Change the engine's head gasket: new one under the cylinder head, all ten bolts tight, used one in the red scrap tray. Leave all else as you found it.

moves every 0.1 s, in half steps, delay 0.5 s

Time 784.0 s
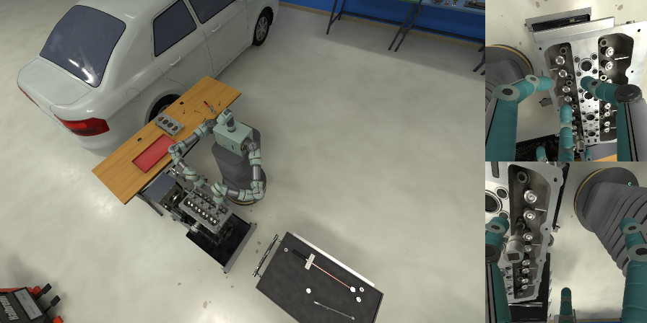C559 R383883421514599505575486564142t500414645i571541647m429541647e334829475 L421876377491598485475484405045t500530647i526485646m474485646e493842383

R545500483
R562500473
R559498472
R562498477
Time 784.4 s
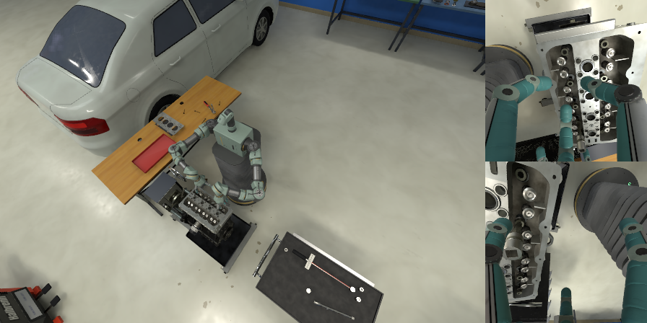C559 R384883421514599505575486564142t500418646i571541647m429541647e334828475 L422876377490598485475483405045t500530647i526485646m474485646e493842383

R561500492t500510504
R527500511t500513506
R480498524
R445496534t500501501
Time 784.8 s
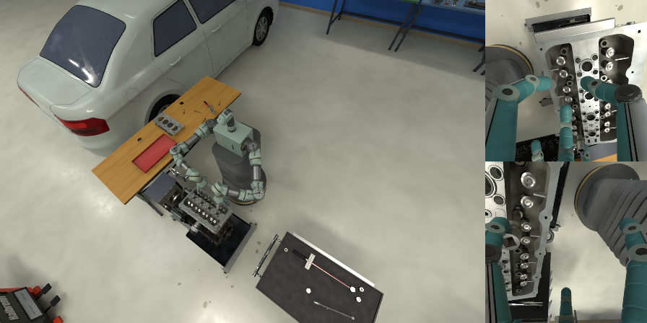C559 R390883417513599505576487563142t500410643i571541647m429541647e340828469 L421876377490598485475483405045t500530647i526485646m474485646e493842383

R437496535t500498499
R432496527t500493497
R433496511t500486495
R469498491t500482494
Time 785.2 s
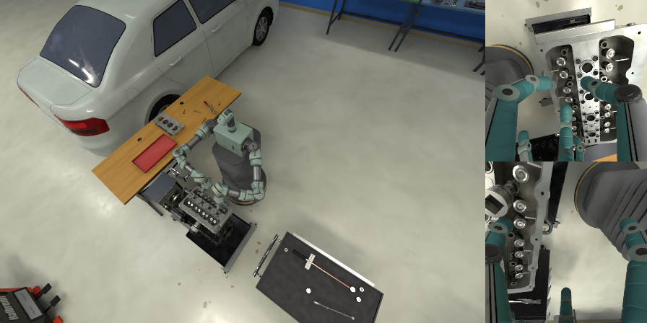C559 R398883416513599506575486564142t500420647i571541647m429541647e344828465 L422876377490598485475483405045t500530647i526485646m474485646e493842383

R520498480t500493497
R556498474t500501500
R564496473
R562498481t500504502
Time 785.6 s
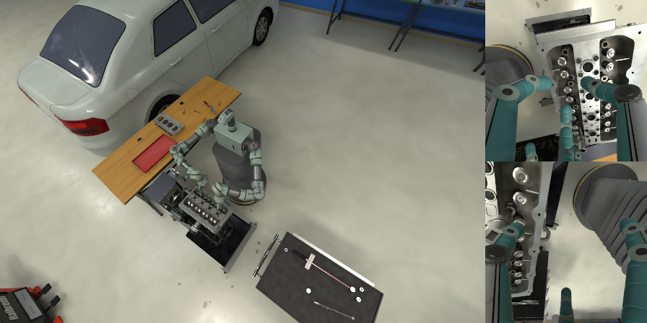C559 R387883421514599505575486565142t500422648i571541647m429541647e335828474 L422876378490598485475483405045t500530647i526485646m474485646e493842383

R560500494t500509504
R521500512t500511505
R476496523t500505502
R445496532t500501500
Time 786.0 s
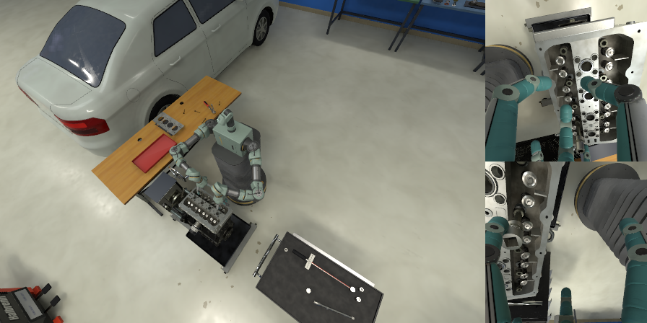C559 R390883417513599505576486564142t500412644i571541647m429541647e338828471 L421876377490598485475484405045t500530647i526485646m474485646e493842383

R439496535t500498499
R433496529
R431496515t500486496
R467498493t500481494
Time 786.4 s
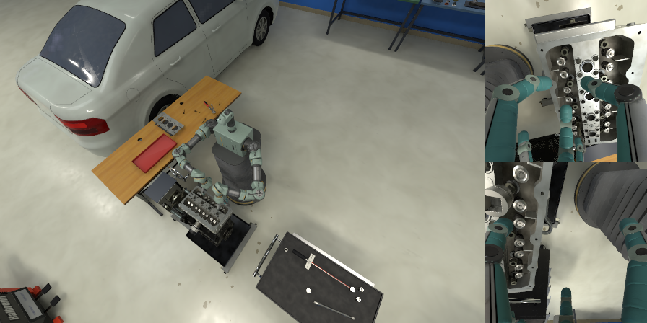C559 R398883416513599506575486564142t500419647i571541647m429541647e344827465 L422876377490598485475483405045t500530647i526485646m474485646e493842383

R520500480t500493497
R557498472t500501500
R563496471
R564496481t500504502
